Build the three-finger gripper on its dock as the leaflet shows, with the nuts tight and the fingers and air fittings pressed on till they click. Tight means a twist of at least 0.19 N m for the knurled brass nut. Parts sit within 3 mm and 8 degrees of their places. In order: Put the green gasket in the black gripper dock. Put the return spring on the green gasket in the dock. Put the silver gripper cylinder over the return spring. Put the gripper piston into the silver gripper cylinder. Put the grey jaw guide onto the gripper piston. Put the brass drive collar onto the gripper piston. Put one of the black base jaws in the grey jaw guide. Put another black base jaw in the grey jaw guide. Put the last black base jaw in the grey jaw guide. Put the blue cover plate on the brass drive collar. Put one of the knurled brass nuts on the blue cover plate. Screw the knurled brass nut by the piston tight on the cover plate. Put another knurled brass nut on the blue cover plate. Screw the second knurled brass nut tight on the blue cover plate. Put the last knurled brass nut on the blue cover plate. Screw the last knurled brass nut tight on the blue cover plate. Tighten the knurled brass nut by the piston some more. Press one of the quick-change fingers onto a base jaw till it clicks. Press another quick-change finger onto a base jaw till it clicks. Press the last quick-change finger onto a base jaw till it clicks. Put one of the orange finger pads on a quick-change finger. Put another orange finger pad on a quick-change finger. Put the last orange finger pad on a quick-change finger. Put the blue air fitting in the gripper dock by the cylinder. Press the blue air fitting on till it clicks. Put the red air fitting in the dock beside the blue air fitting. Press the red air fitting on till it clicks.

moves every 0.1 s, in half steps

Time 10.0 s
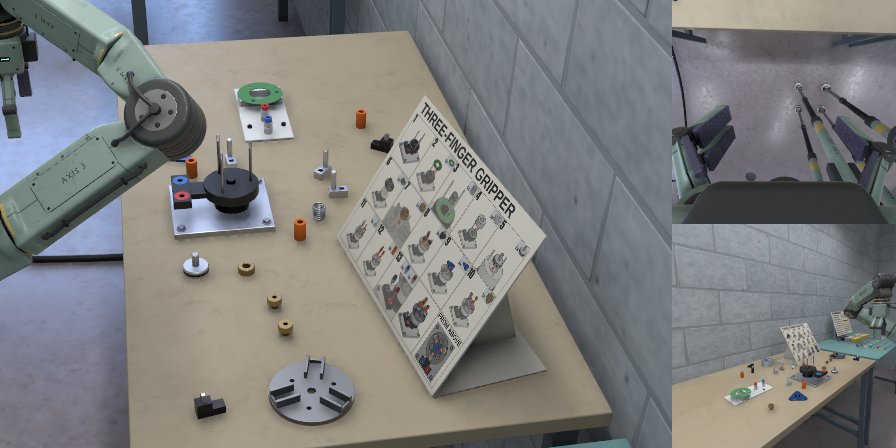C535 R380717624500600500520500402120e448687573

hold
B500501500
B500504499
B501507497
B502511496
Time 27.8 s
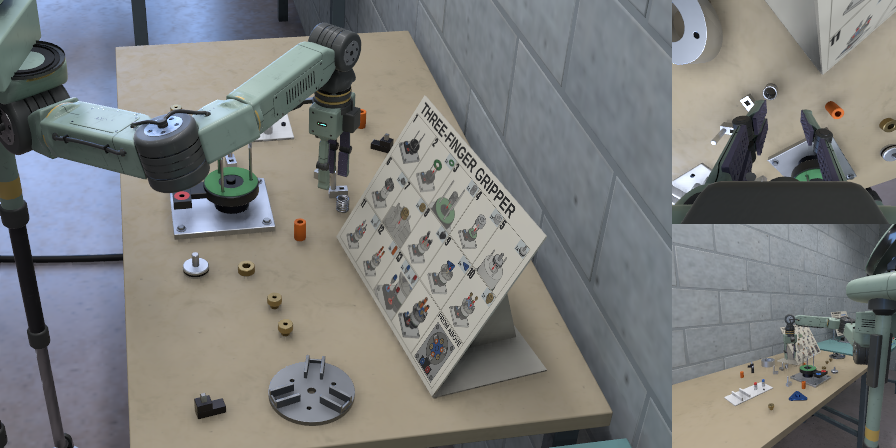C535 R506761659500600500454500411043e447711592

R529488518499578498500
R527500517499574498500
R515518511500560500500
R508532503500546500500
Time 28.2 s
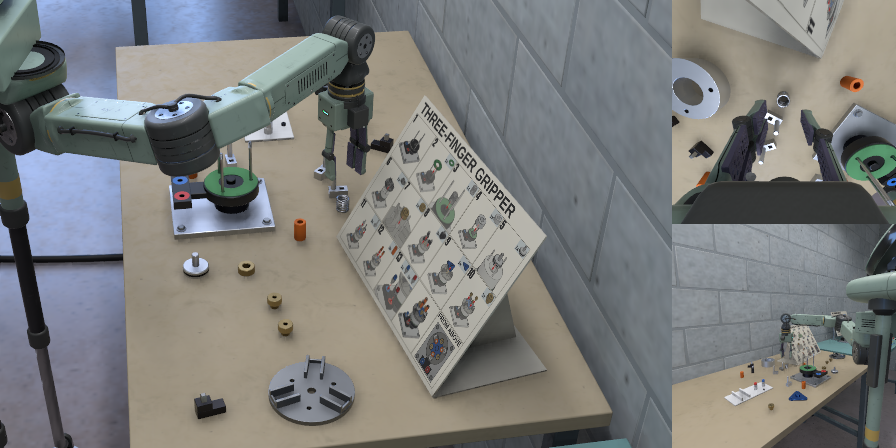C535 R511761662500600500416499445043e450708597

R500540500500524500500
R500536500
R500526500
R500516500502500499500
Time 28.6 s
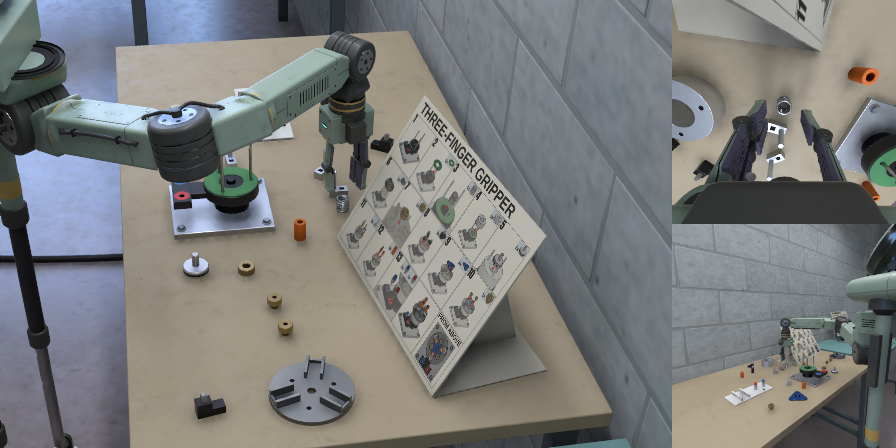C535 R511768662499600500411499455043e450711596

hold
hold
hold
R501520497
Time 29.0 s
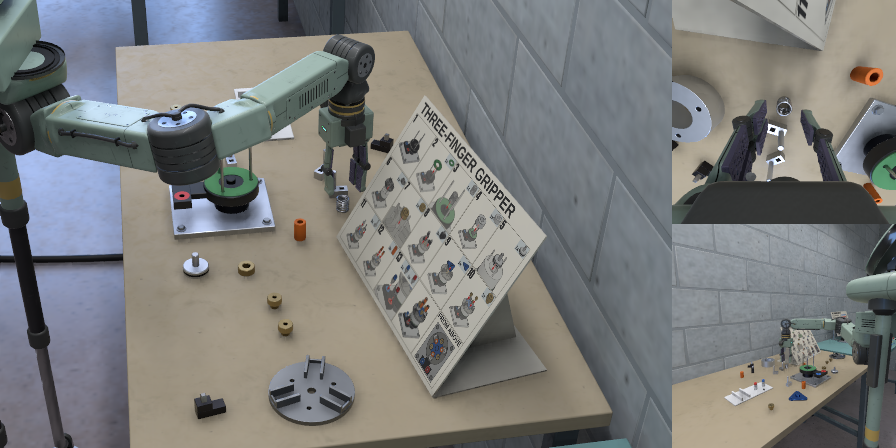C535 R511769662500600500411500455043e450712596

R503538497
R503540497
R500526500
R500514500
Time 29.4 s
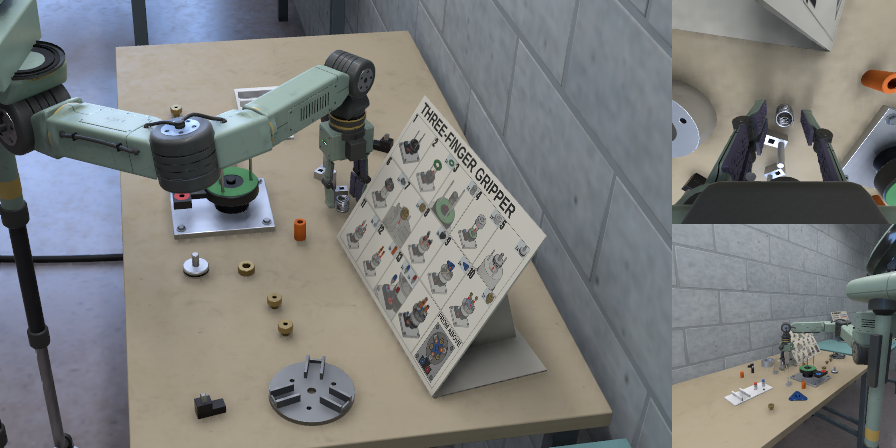C535 R511776662500600500411500455043e450715595

R500508500
hold
R500502500
hold
R500500500500500500471
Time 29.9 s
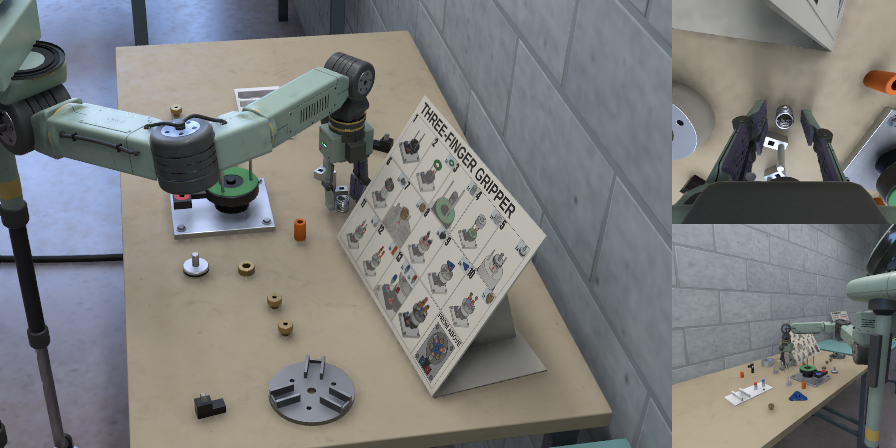C535 R511777662500600500411500455043e450715595

hold
hold
hold
hold
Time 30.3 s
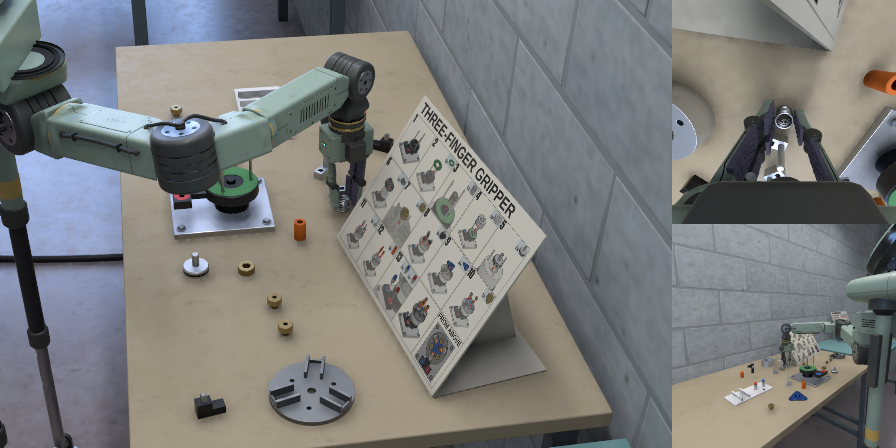C535 R511777662500600500411500455023e450715595

hold
hold
hold
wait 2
R500480500
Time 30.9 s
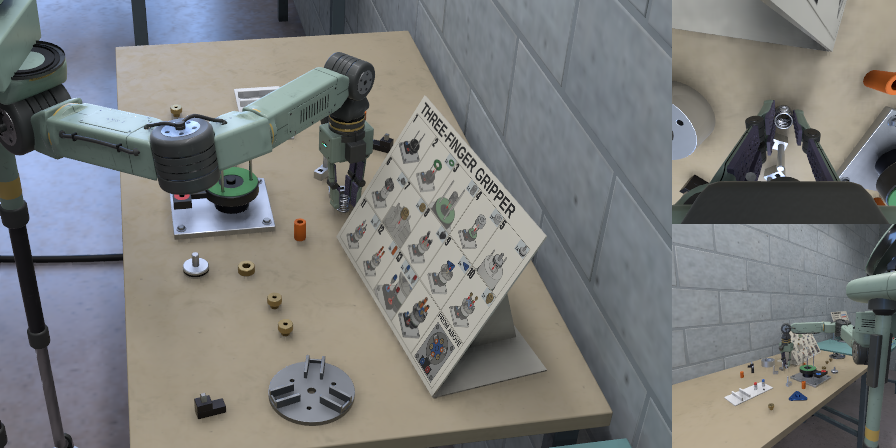C535 R511777662500600500411500455022e450715595

R500458500500502500500
R500432500499504498500
R496418500500508500500
R482406499500510500500
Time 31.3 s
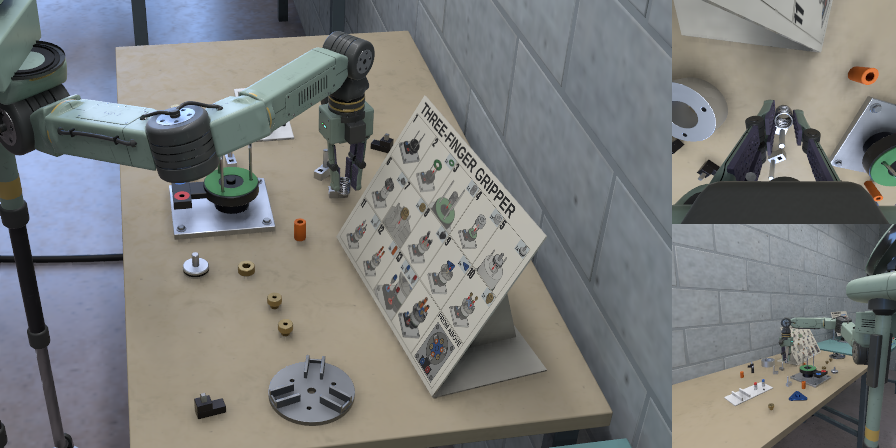C535 R511765662501600500410501457022e449709596

R462406499498512501500
R436418499498512501500
R415436499501510502500e455454471
R405452497501510502500
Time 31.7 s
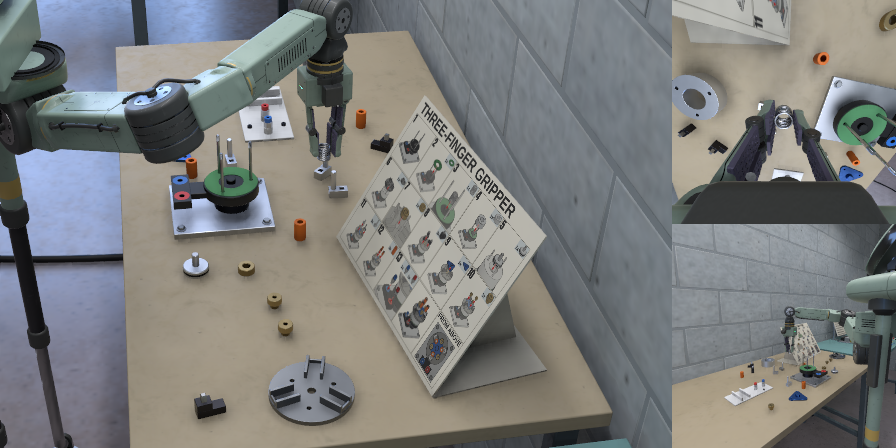C535 R499748662501600500407501464022e442699592

R401456497501510502500
R398458496499512503500
R399460497500512504500
R396460496502512504500
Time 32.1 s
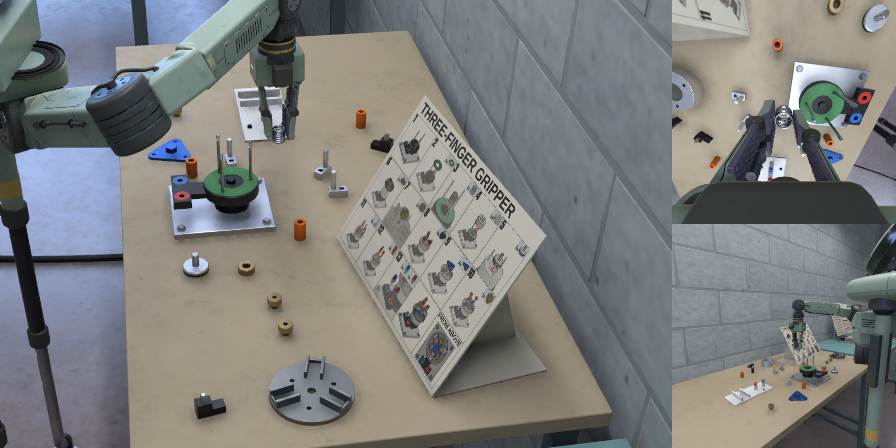C535 R479739661501600500404501472022e431692585

R401468497501510502500
R416494497501510502500e474514474
R436520499499508503500e492532477
R470536500500506504500e505532487
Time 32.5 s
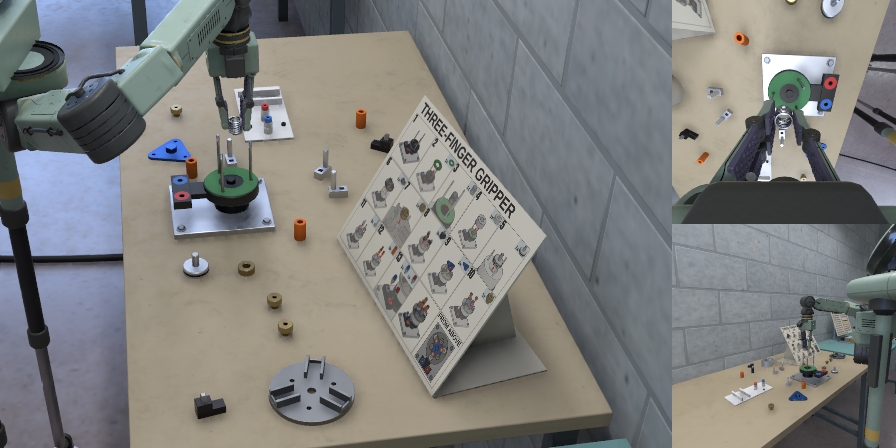C535 R462737660501600500402501479022e424693580

R489536500501504502500
R498526501
R500514500500502500500
R500504500
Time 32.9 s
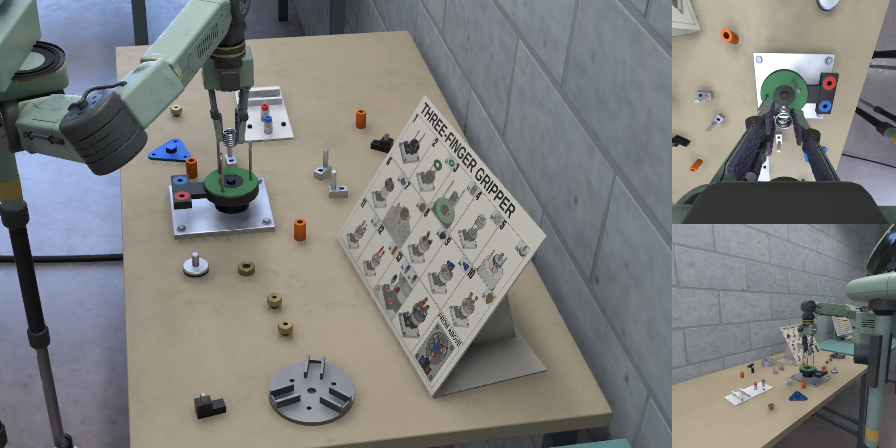C535 R461742660500600500402500481022e425696579

R500502500
hold
hold
R499500498509500501500
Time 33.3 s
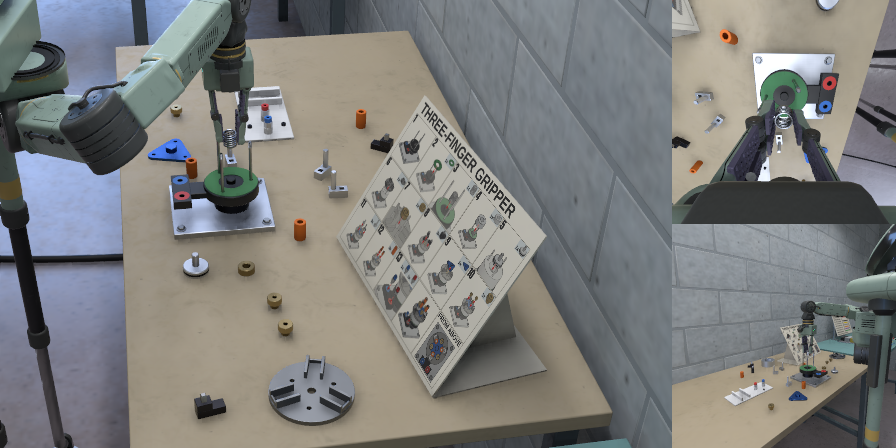C535 R460743660500600500402500481022e425696579

R501500497516500502500
R500500496520500502500
R501500497519500503500
R498500496519500503500
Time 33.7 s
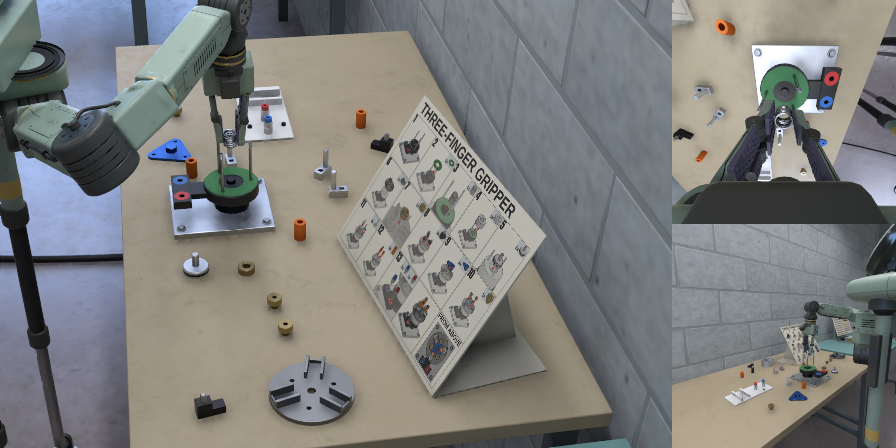C535 R461743660499599512402501481022e422703574

R498502496518498501500
R499510498513500501500
R500520500
R500536500
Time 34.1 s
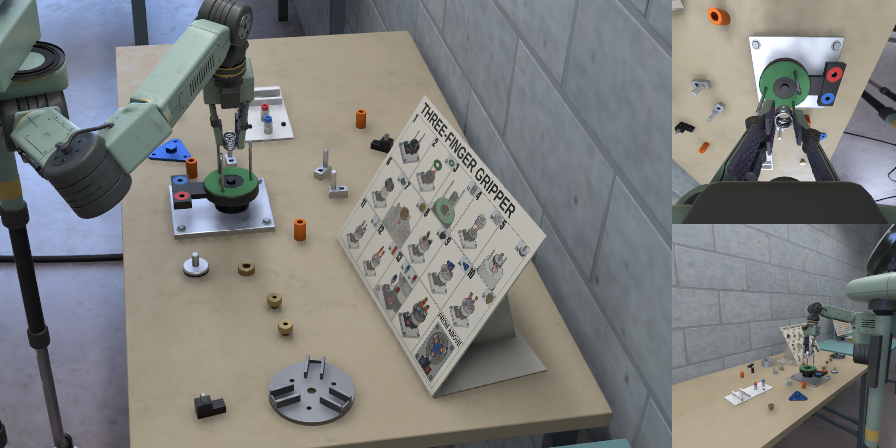C535 R460745659498598521402502481022e420709571

R500550500
R500556500
R500556500
R500540500
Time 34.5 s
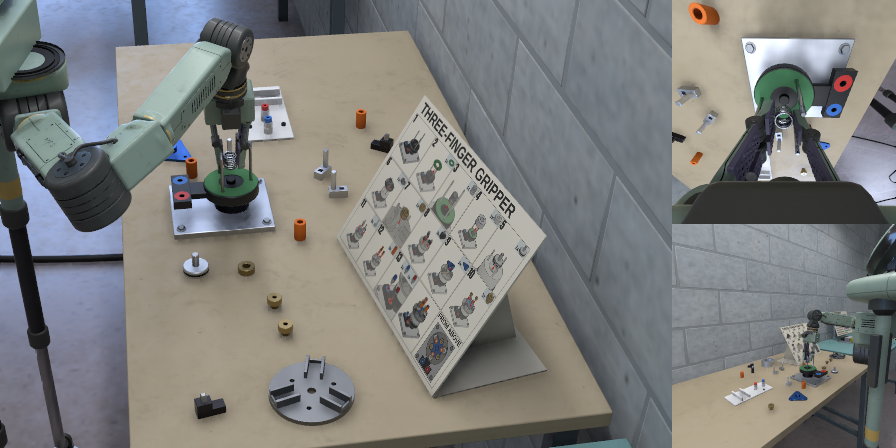C535 R460755659497598521402501481022e419715569

R500524500
R500512500
R500508500
R500506500
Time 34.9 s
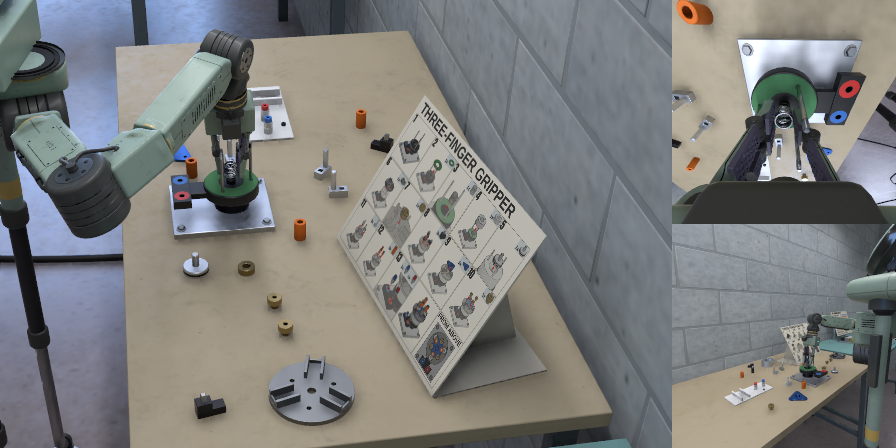C535 R460759659498598521402502481022e419717569

R500508500
R500508500
R500512500
hold
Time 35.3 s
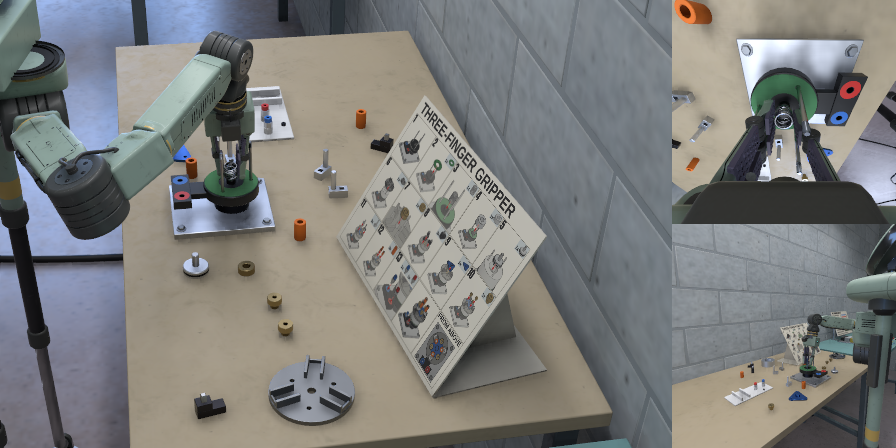C535 R460760659498598521402502481022e419717569

hold
R501508497
hold
R501504497
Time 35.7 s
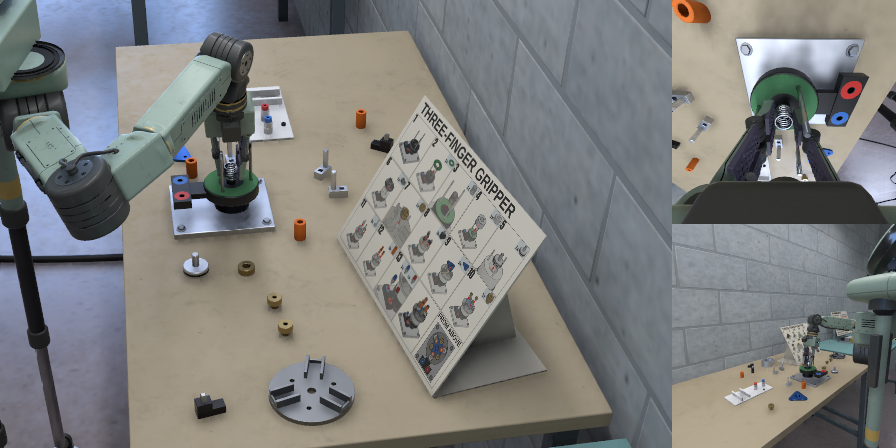C535 R460760660498598521402502481022e419717569

R501492497
R501478497
R500464500
R499462503
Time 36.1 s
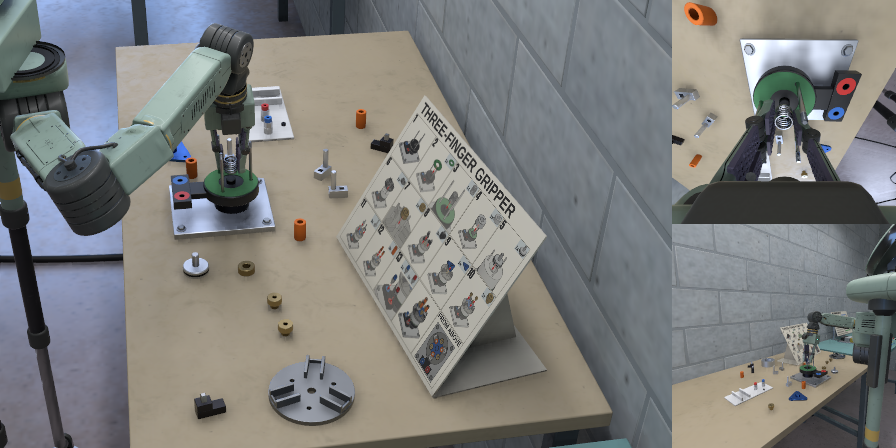C535 R460755659498598521402502481022e419715569

R500462500
R500464500
R500464500
R500462500
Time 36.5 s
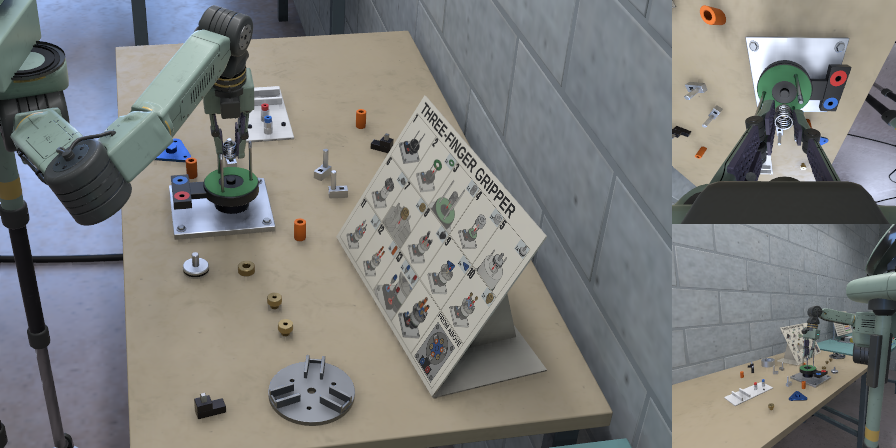C535 R460748659498598521402502481022e419712570

R500462500
R500466500
R500478500
R500488500
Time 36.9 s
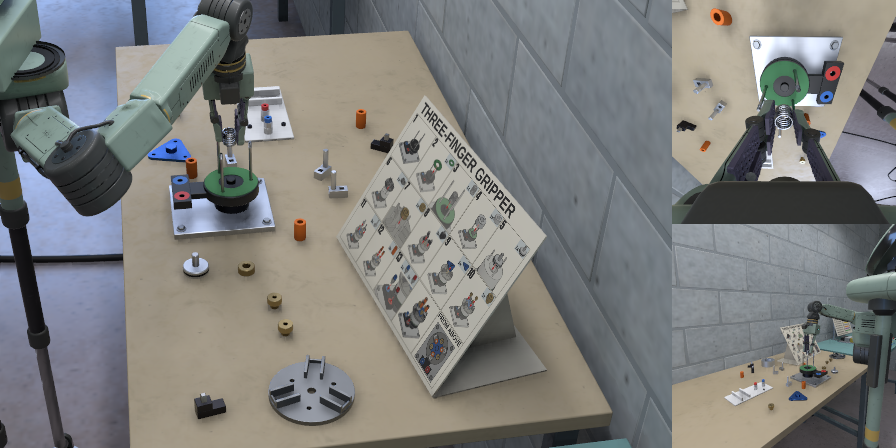C535 R460742659498598521402502481022e420708571

hold
hold
hold
R500510500498500501500
R500522500
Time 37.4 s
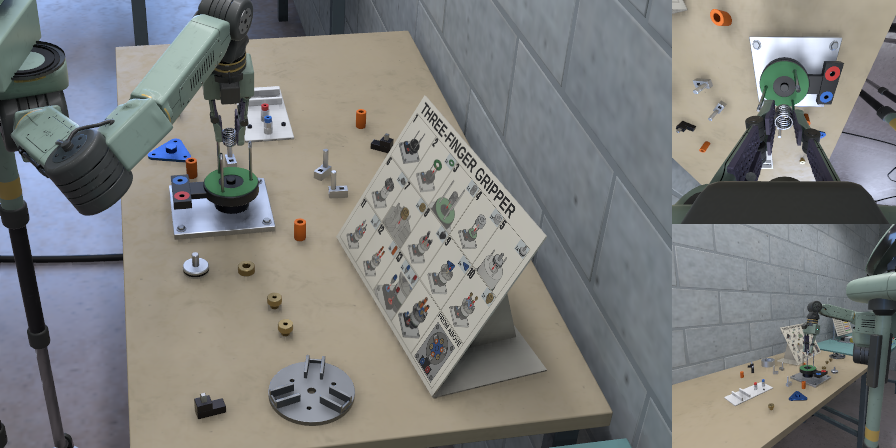C535 R460743659497598520402501481022e420708571

R501538502498500501500
R500550500
R500558500
R500556500
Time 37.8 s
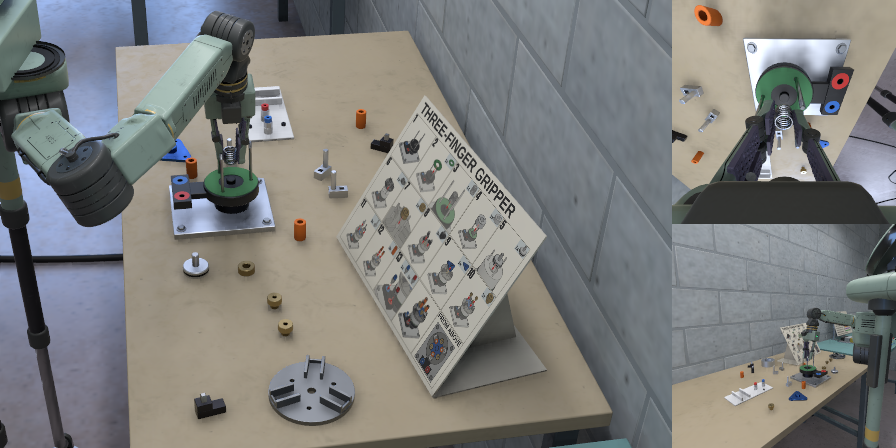C535 R461753659497598520402501481022e420712570

R500546500
R500530500
R500518500
R499508498
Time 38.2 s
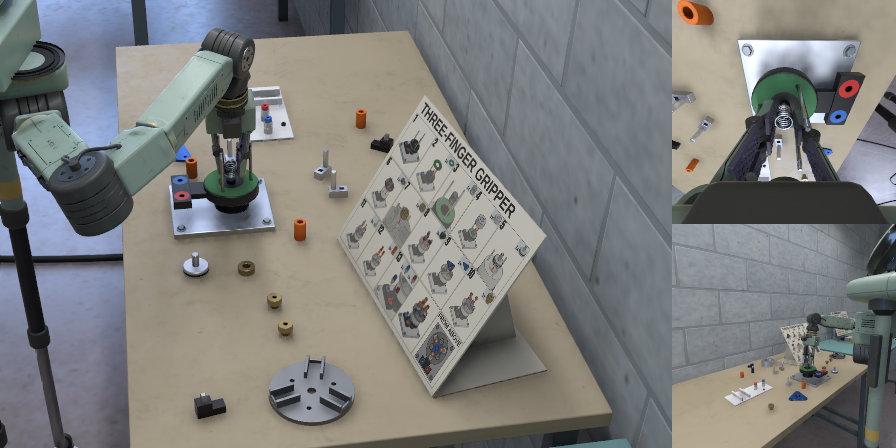C535 R461759659497598520402501481022e420716569

R499508498
R500508500
R500510500
R500508500
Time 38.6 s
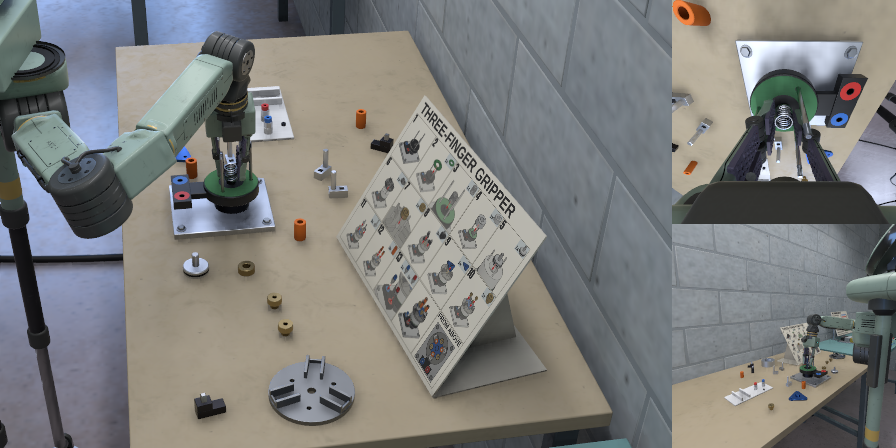C535 R460761659497598519402501481022e420717569

R500506500
hold
hold
hold
R500500500500500500510
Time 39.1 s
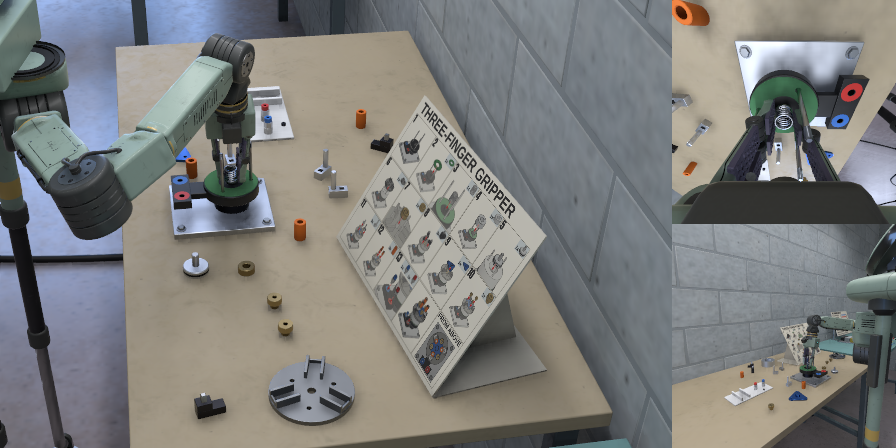C535 R460761659497598520402501481022e420717569

R500500500500500500505
hold
hold
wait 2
R500488500
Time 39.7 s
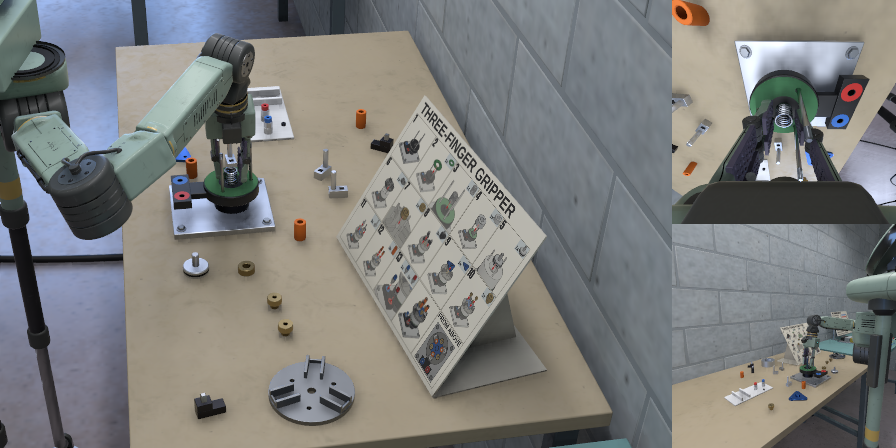C535 R460761659497598519402501481027e420717569

R500474500
R500450500
R500434500
R500424500
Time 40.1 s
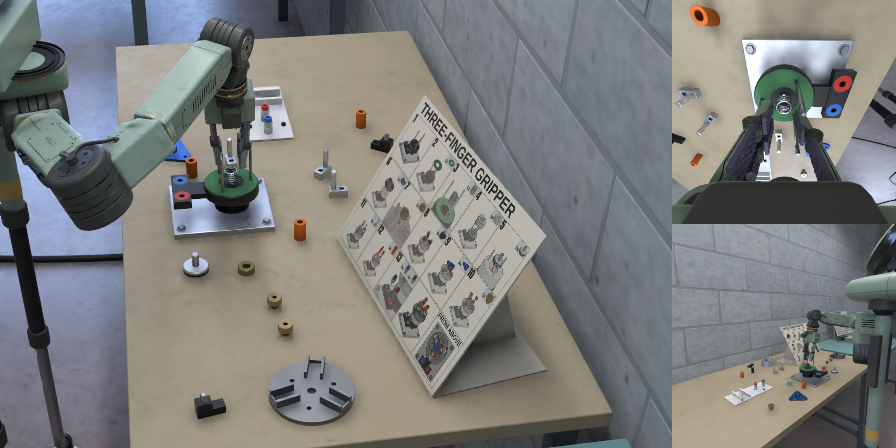C535 R460752659497598520402501481027e420713570

R501424502
R503428503498498501500e504454516
R512438503496498500540
R544462512496498500540
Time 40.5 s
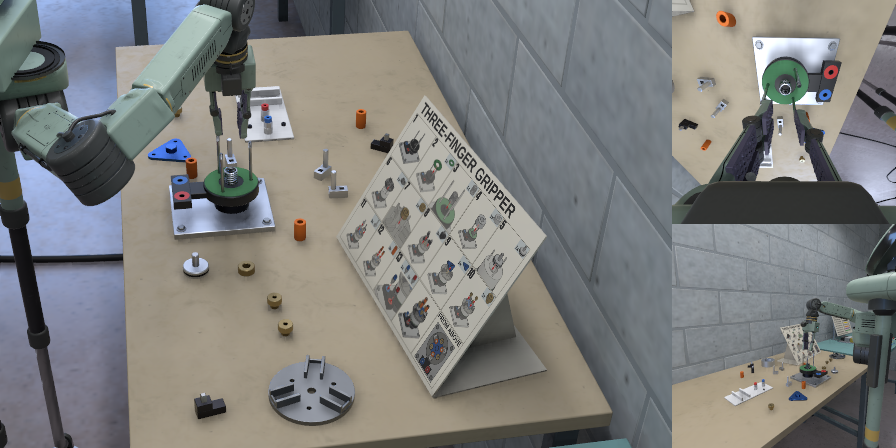C535 R461737660497598518402501481029e421704573

R578492519496498500540
R602518524494496501540
R605534527493496499540
R605542527494496496540
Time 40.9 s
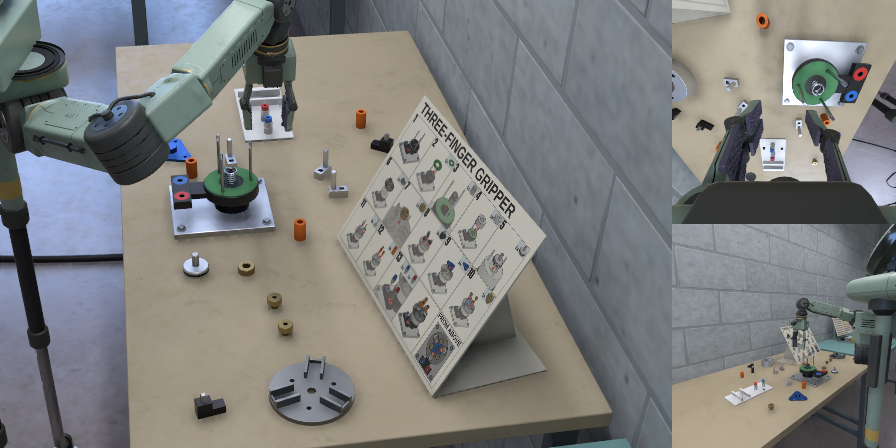C535 R480739664496599514402499478060e434702583

R605544527494498496540
R604544525494498496540
R605544527494496496537
R607546526494496496500
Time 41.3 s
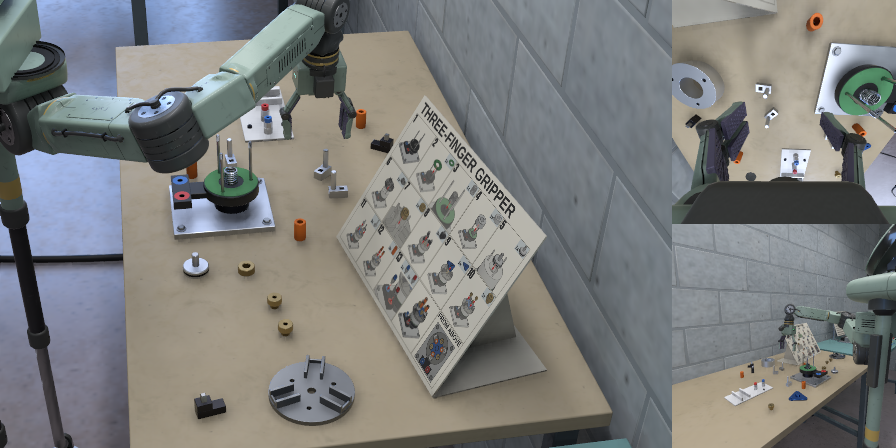C535 R501747670497599510403499476095e447705595

R607546526492496497500
R607546526492498497500
R607544526493498494500
R604546525493496494500
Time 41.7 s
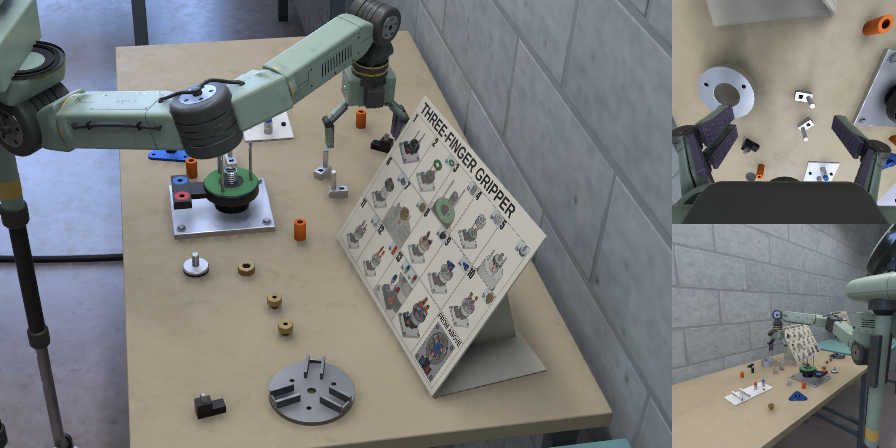C535 R522756675497600505403499474115e458709611

R602546526493496494500
R593546524494498496500
R578544519496498495500
R550540511496498495500
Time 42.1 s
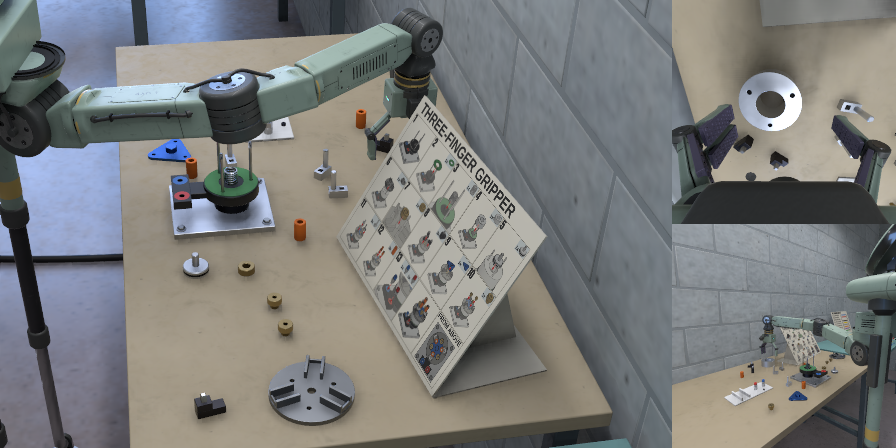C535 R541765680498600502404499472115e466714631

R529536507
R513524501
R504514500
hold
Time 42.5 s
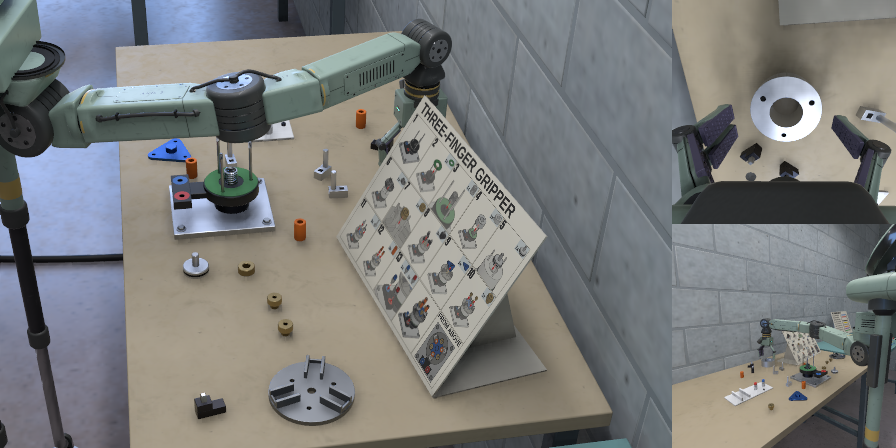C535 R545770681500600500404500472115e467717635

R500504500
hold
hold
R499522498500498500500
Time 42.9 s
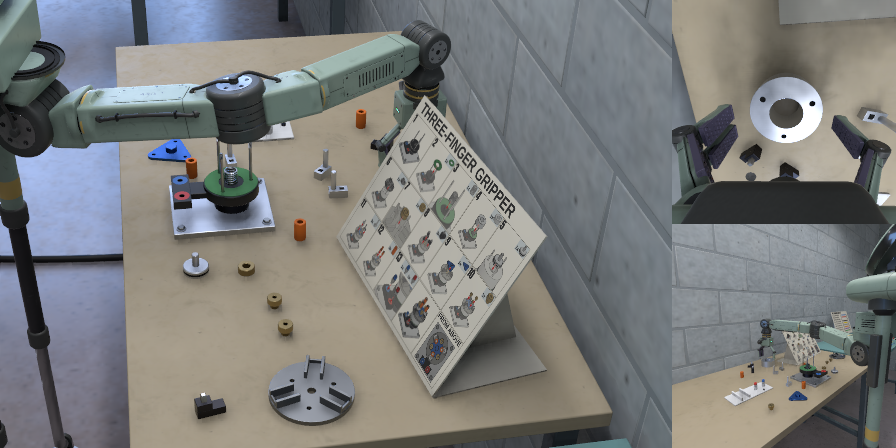C535 R545770681500600500404500472115e467717634

R496542495
R496546495
R498528496
R500514500
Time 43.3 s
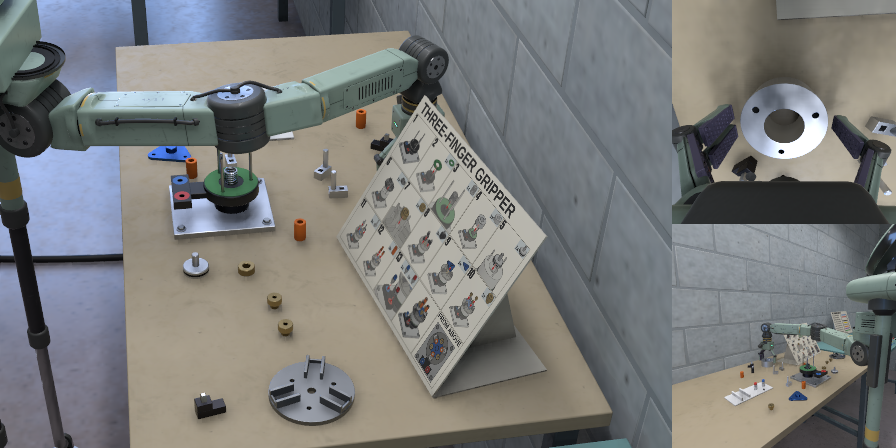C535 R544778680500600500404500471115e467720632

R500508500
hold
R500502500
R500500500500500500471
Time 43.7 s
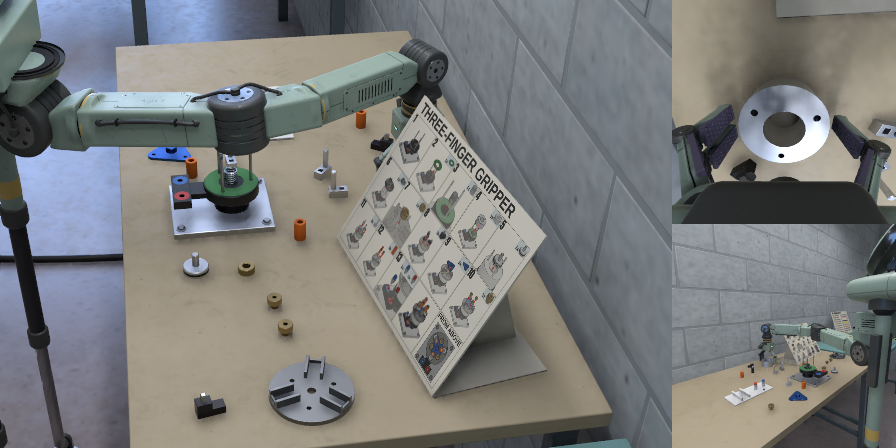C535 R544779680500600500404500471115e467721632

hold
hold
hold
hold
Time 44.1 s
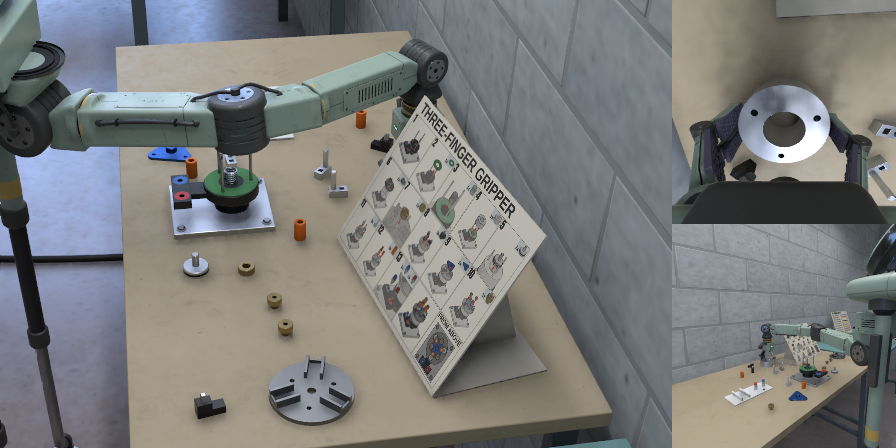C535 R544779680500600500404500471095e467721632

hold
hold
hold
hold
hold
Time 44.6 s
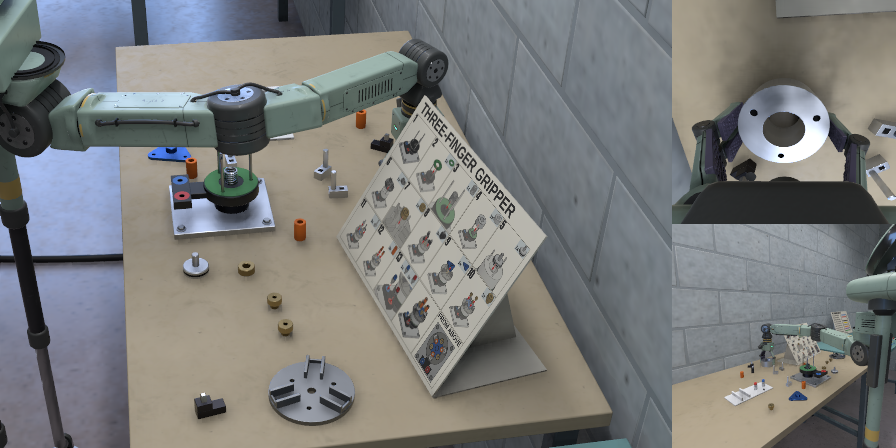C535 R544779680500600500404500471095e467721632

R500480500
R498456501499498498500
R488428498499494498500
R472410495500488500500
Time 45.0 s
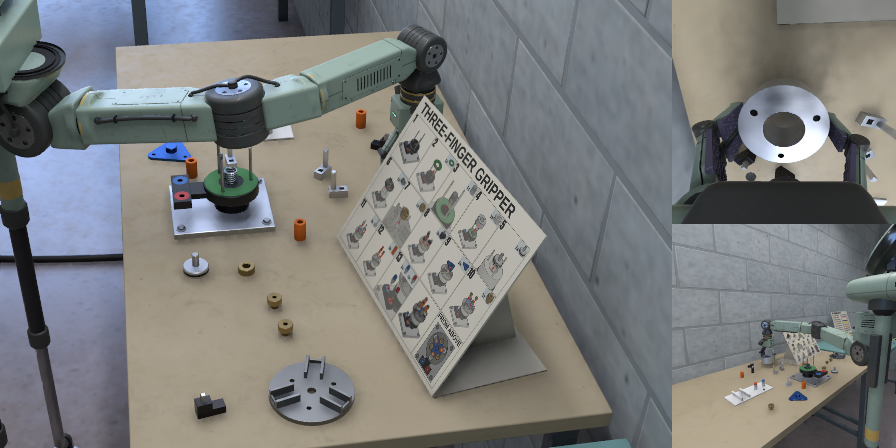C535 R543770680501600500405501468095e467717631

R444414485500486500500
R420430480500486500500
R402444474499486503500
R397448477499484503500
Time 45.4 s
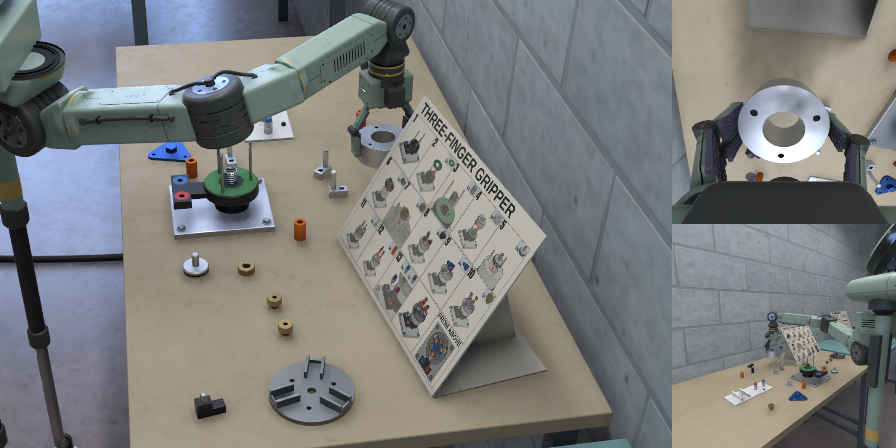C535 R526756675501600500409501458095e461708617

R394452476501484502500
R394454476501484502500
R395454473502484504500
R394454476499484503500
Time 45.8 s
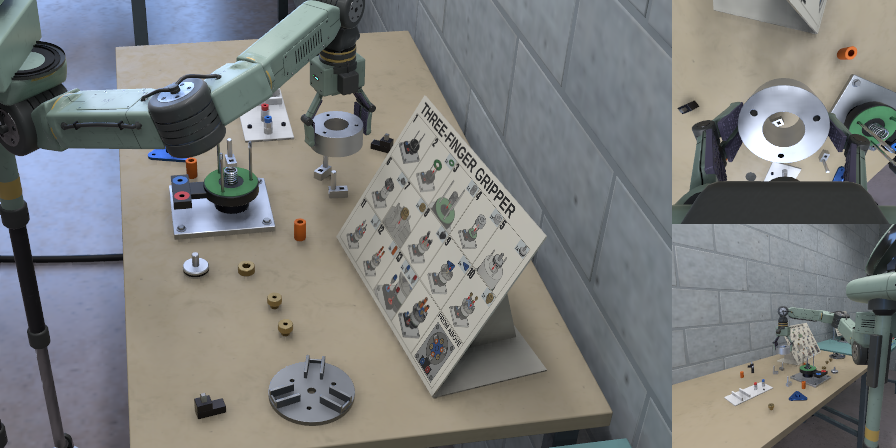C535 R505748670501600500415501448095e451703601

R397454477499486503500
R394454476499486503500
R394454476502484504500
R396456475501484502500
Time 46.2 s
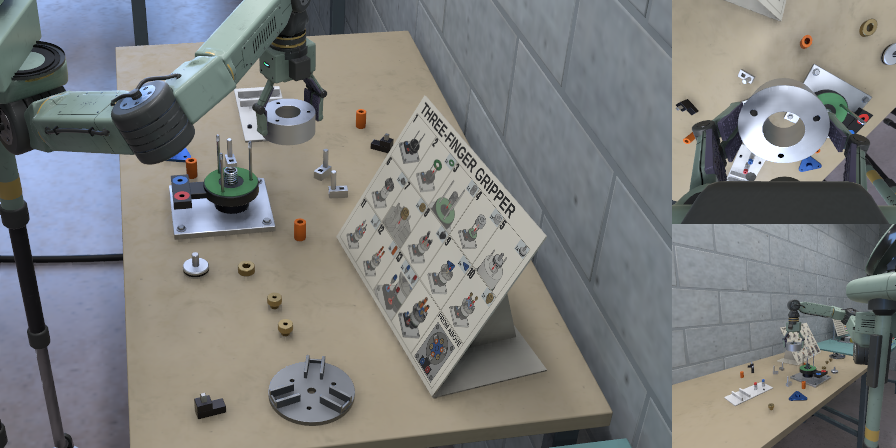C535 R483739666501600500421501439095e440699590

R394458476501484502500
R394464476499486503500
R411486479499486503500
R430510484499488503500
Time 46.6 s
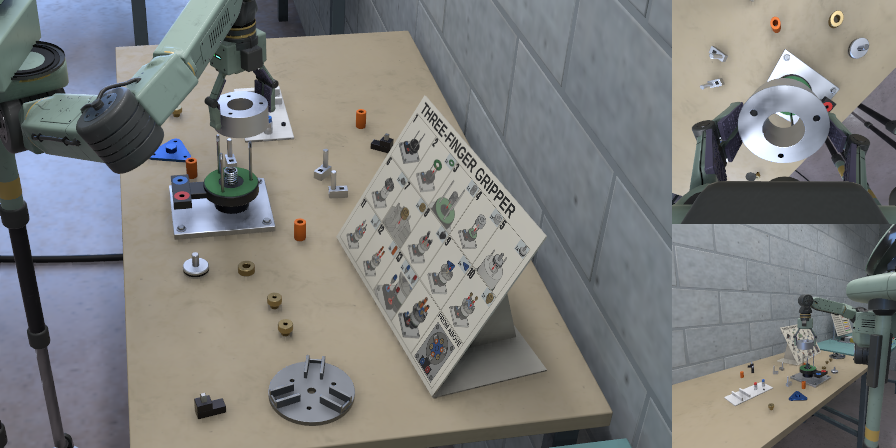C535 R464735661501600499428500431095e430697582

R459526491502492504500
R486530497501494502500
R500522500
R501512502
